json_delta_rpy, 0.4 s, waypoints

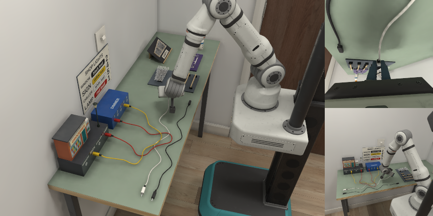R 476 19 57, 25 -68 -69, 94 35 0, 10. Camera 233 1211 971, 17 -75 -64, -97 -23 1

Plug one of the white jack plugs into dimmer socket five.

{"arm": {"position": {"x": 46.8, "y": 39.8, "z": -1.5}, "rotation": {"roll": -0.2, "pitch": -0.5, "yaw": 26.2}, "grip": 0.00}}
